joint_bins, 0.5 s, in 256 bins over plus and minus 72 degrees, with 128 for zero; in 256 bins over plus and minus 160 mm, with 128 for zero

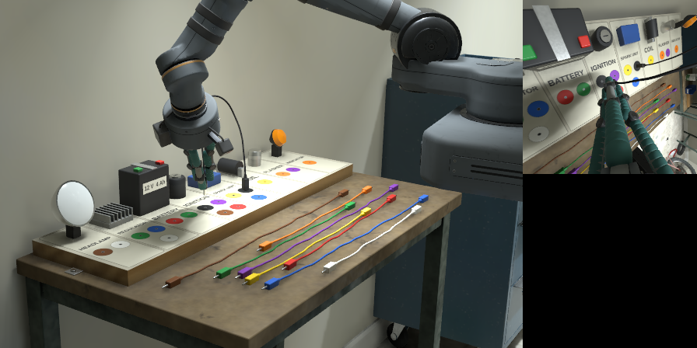R joints 11 -37 57 91 -63 56 27, 637 2 98, 19 -52 -83, 34 -76 55, 14. Torso joints 877. Base. Camera -179 1340 585, 44 -85 -29, -89 -46 1

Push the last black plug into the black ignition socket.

128 127 134 126 126 125 133 0 128 128 128 128
